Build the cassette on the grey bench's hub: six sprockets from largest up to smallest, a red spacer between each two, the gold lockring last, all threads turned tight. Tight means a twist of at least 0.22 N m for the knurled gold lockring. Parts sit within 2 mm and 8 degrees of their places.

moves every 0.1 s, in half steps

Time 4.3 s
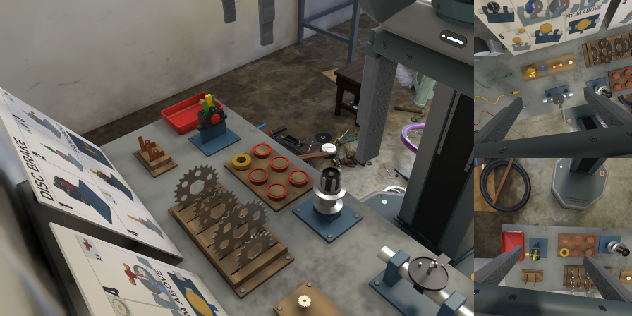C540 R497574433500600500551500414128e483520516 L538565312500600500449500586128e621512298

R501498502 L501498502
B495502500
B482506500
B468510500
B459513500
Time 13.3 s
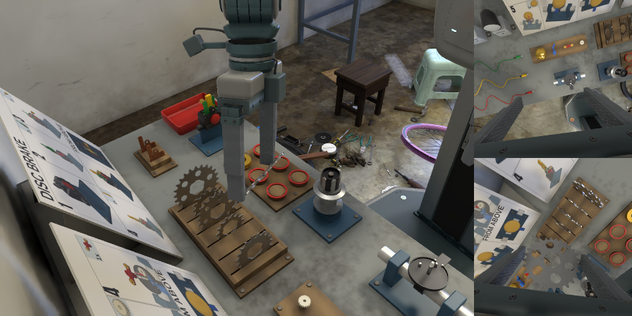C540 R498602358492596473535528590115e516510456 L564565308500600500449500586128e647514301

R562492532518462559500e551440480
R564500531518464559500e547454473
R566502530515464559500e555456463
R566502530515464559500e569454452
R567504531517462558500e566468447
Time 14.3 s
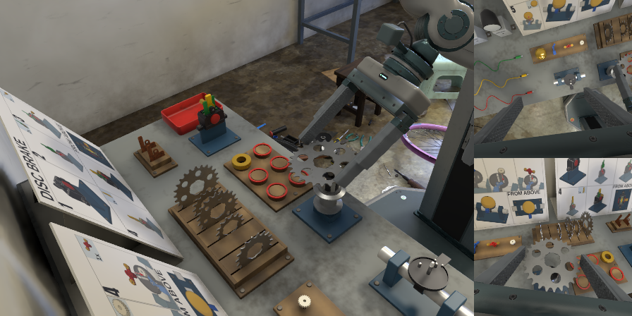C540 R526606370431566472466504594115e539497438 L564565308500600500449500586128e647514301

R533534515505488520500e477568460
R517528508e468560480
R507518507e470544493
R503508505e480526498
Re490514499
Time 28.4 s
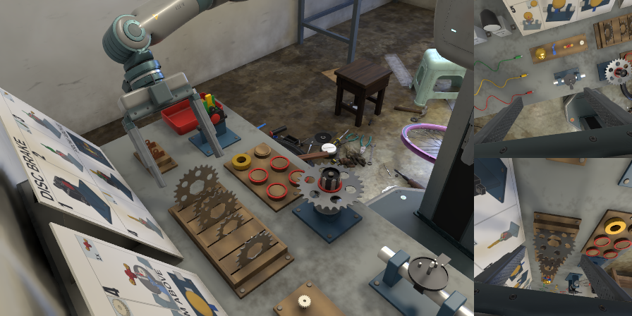C540 R468620382538577449580500560116e495562484 L564565309500600500449500586128e647514301

R500556504
R502548503
R501534502498500501500
R502522503
R502510503
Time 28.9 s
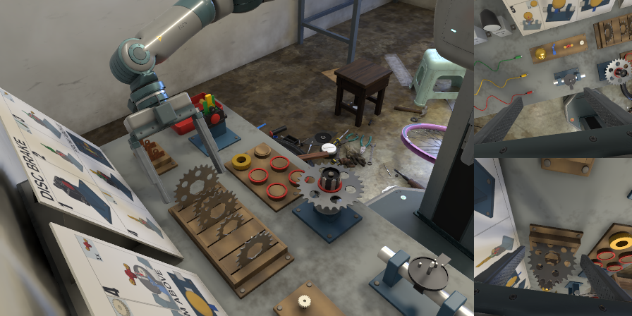C540 R468630382538577449580500561116e495567484 L564565309500600500449500586128e647514301

hold
hold
R501498502500500500474
hold
hold
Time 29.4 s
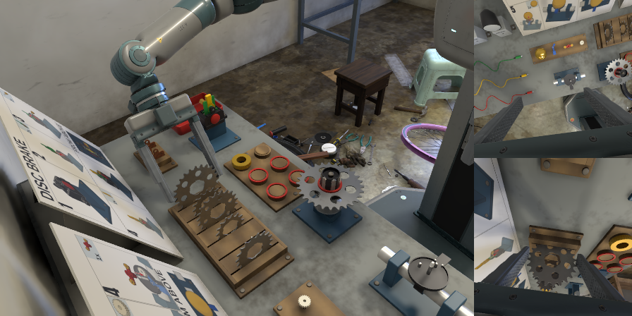C540 R468631382538577449580500561099e495568484 L564565309500600500449500586128e647514301

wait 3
R504472502
R504446502501496506500
R506418501505488520500
R510410501511478536500
R520410497514470548500
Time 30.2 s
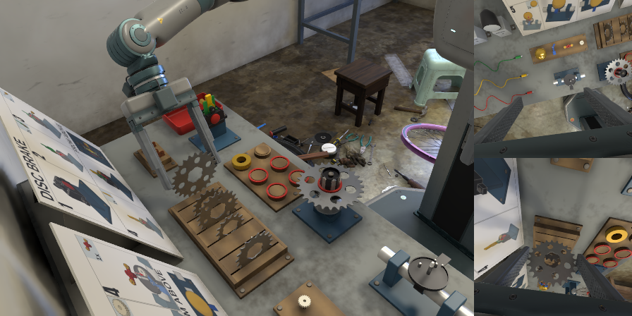C540 R469620382533582453576506565099e494559485 L563565309500600500449500586128e647514301

R530416495515466554500
R545430493516466556500
R559444492516466556500
R570462492515466554500e518412484
R578478489515464554500
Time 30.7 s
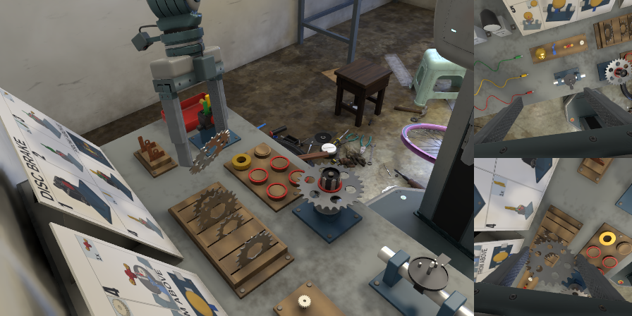C540 R478606380506595469550524583099e497538484 L564565308500600500449500586128e647514301

R582488489515464554500
R584494488515466554500
R584496488515466554500
R583496486515466554500
R583496486516466556500
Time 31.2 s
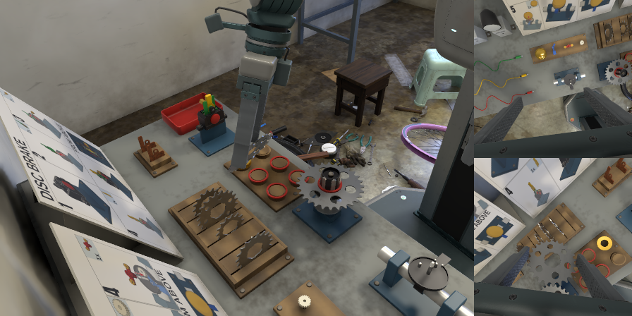C540 R496605377473594477515528595099e503522475 L564565308500600500449500586128e647514301

R584496488516466556500
R586498487515466554500
R586498487515466554500
R586500487515466554500e575462390
R586502487515468554500
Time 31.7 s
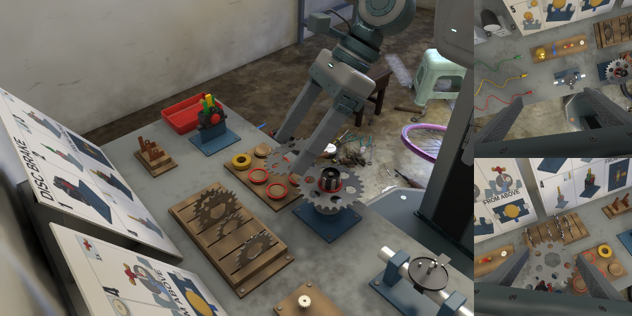C540 R514605374443578476481516597099e516511455 L564565308500600500449500586128e647514301

R586508487515470550500
R581518490513474544500
R560526493508482528500
R535530499504492514500
R514524500
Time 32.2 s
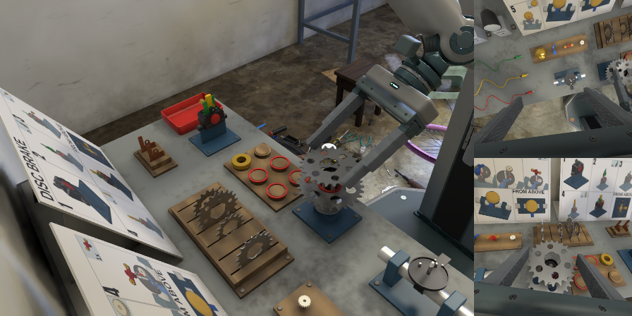C540 R529609371427562470462500593099e531511434 L564565308500600500449500586128e647514301

R504516502
R502506503e505504492
hold
hold
hold
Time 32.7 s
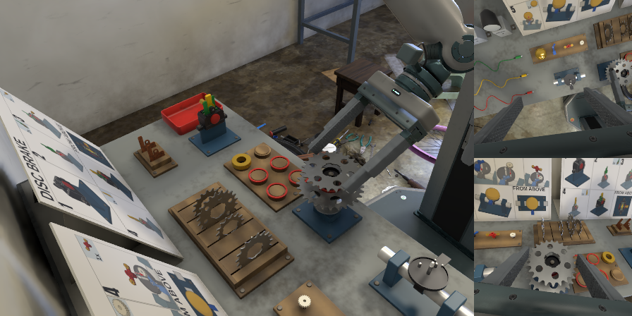C540 R529611371427562471462500593099e532512433 L564565308500600500449500586128e647514301

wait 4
R499498503
hold
hold
R500502504
R503504505501498502500
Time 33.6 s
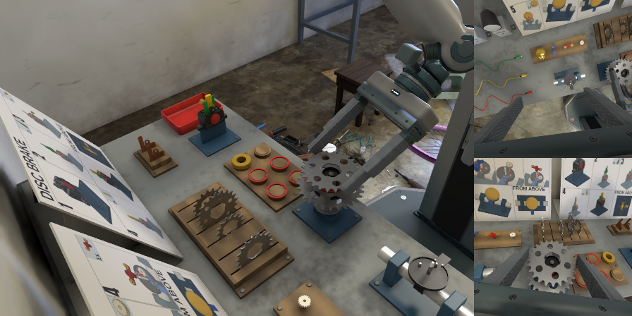C540 R529612371427562471462500593099e531512433 L564565308500600500449500586128e647514301

R503506505e492518498
R502508503e486524500
R501508502e478532502
R499506503498500501500e478532502
R499504503
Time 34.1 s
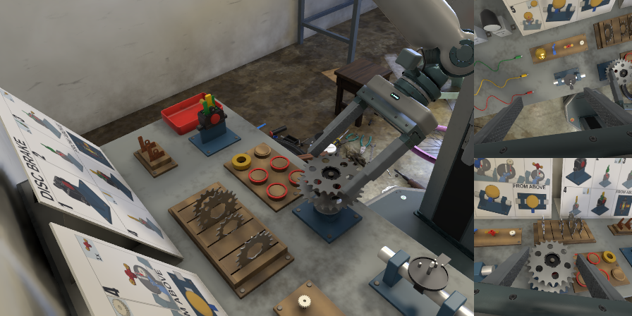C540 R529614371427562470462499592099e529517433 L564565308500600500449500586128e647514301

hold
R501500502
hold
hold
hold
R500510504
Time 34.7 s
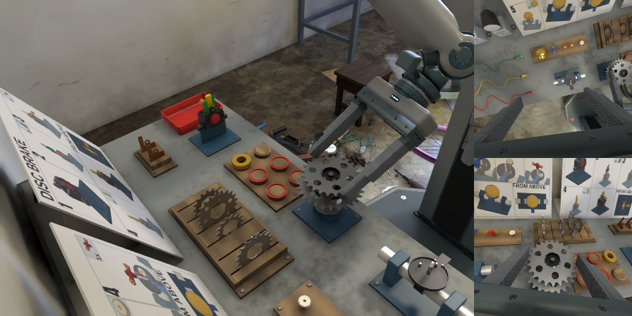C540 R529614371427562470462499592099e528518433 L564565308500600500449500586128e647514301

R500522504
R499526503
R499522503500500500512
hold
hold
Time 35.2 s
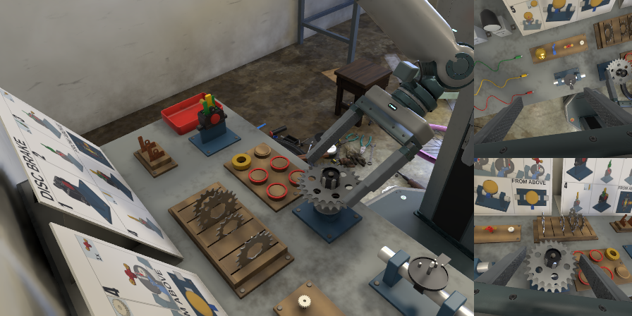C540 R529619371427562470462499592111e527522431 L564565308500600500449500586128e647514301

R501500502
hold
hold
R500474504500502496500
R497452511501506490500
R487444532504514476500e467454568
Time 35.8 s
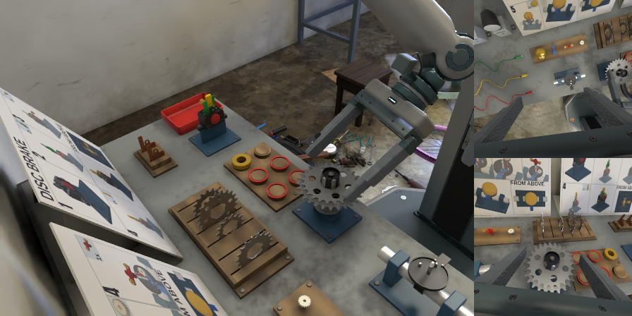C540 R529614372429564472464500593111e526520433 L564565308500600500449500586128e647514301

R476456555504520462460e444462599
R464478574506526449460e425480622
R457500586506530445464e417504632
R456512591507530444500e420524632
R456518591507532444500e425534634
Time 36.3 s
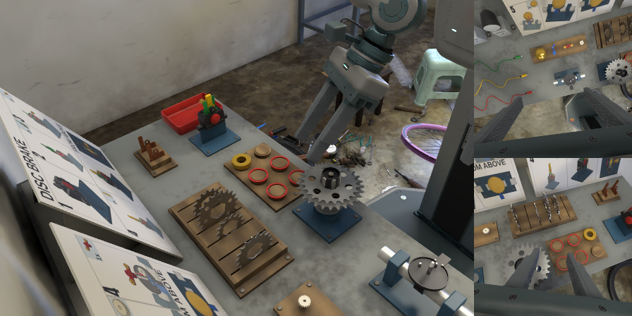C540 R520612388453587488484505599057e512516458 L563565309500600500449500586128e647514301

R458522592507530444500e433544631
R460530586507532444500e441554621
R464546579507530444500e448570606
R469562567507530446500e456580581
R479570546505522459500
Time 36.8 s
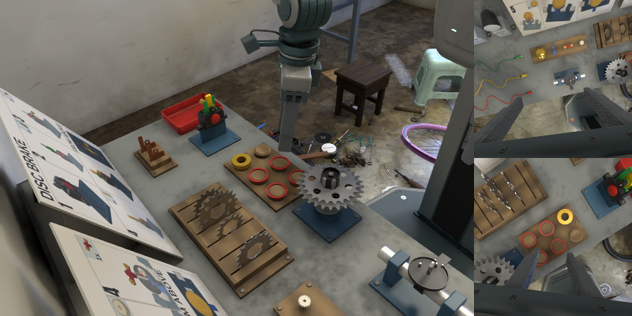C540 R512621404491600499509502600057e500528483 L564565309500600500449500586128e647514301

R487570529504516472500
R497554514
R500534507
R501516502
hold
